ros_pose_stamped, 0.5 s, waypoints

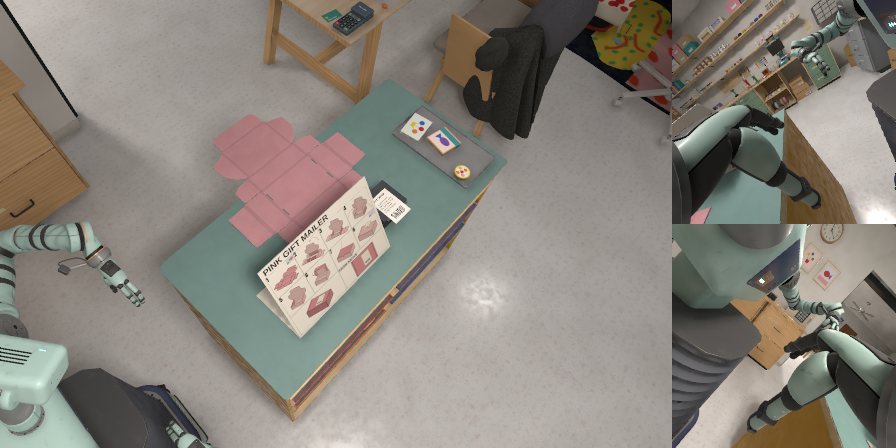R 263 -220 903, -15 43 -89, -3 90 44, 81, tips 13 -10 103, 18 89 104, 3 90 105. L 376 170 965, -14 -35 -93, -29 91 -30, 81, tips 13 10 103, 18 -89 104, 3 -90 105. Base. Camera 450 -485 2239, 35 30 -89, 72 -70 5
right_pose: {position: {x: 0.2628, y: -0.2200, z: 0.9034}, orientation: {x: 0.031, y: -0.972, z: -0.223, w: 0.071}}
right_gripper: {position: 0.0806}
right_thumb: {thumb_x: 0.0127, thumb_y: -0.0104, thumb_z: 0.1033}
right_index: {index_x: 0.0178, index_y: 0.0890, index_z: 0.1043}
right_middle: {middle_x: 0.0034, middle_y: 0.0897, middle_z: 0.1053}
left_pose: {position: {x: 0.3760, y: 0.1703, z: 0.9646}, orientation: {x: 0.133, y: -0.973, z: 0.166, w: 0.092}}
left_gripper: {position: 0.0806}
left_thumb: {thumb_x: 0.0127, thumb_y: 0.0103, thumb_z: 0.1033}
left_index: {index_x: 0.0178, index_y: -0.0890, index_z: 0.1043}
left_middle: {middle_x: 0.0035, middle_y: -0.0895, middle_z: 0.1052}
base: {forward: 0.0000, left: 0.0000, turn_left: 0.000}

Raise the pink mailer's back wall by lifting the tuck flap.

right_pose: {position: {x: 0.2629, y: -0.2198, z: 0.9035}, orientation: {x: 0.031, y: -0.972, z: -0.223, w: 0.071}}
right_thumb: {thumb_x: 0.0126, thumb_y: -0.0103, thumb_z: 0.1033}
right_middle: {middle_x: 0.0034, middle_y: 0.0896, middle_z: 0.1053}
left_pose: {position: {x: 0.3760, y: 0.1707, z: 0.9646}, orientation: {x: 0.133, y: -0.973, z: 0.167, w: 0.092}}
base: {forward: -0.0020, left: 0.0846, turn_left: -0.109}
